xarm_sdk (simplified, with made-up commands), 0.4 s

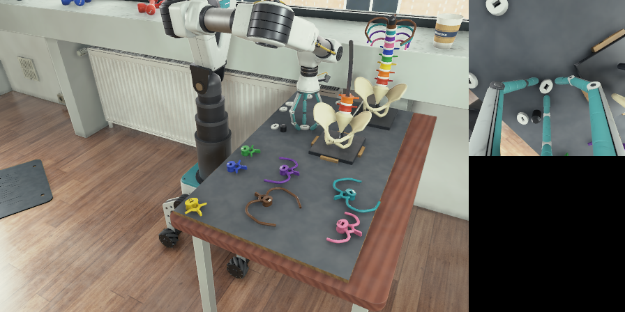R 418 9 764, 0 0 -100, 44 -90 0, 42, tips 0 -28 200, 24 13 199, -24 13 200. Base. Camera 816 -1170 1451, -43 71 -55, 87 50 -4
arm.set_servo_cartesian([417.6, 8.9, 764.3, 179.8, 0.0, 26.4])
arm.set_gripper_position(205)
arm.move_thumb(0.0, -28.0, 200.1)
arm.move_index(23.6, 13.4, 199.0)
arm.move_middle(-23.8, 13.4, 199.5)
base.move(0.0, 0.0, 0.0)

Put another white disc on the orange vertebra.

arm.set_servo_cartesian([417.6, 9.2, 763.4, 179.8, 0.0, 26.4])
arm.set_gripper_position(141)
arm.move_thumb(0.0, -20.8, 199.8)
arm.move_index(19.0, 10.4, 198.9)
arm.move_middle(-17.3, 9.3, 199.5)
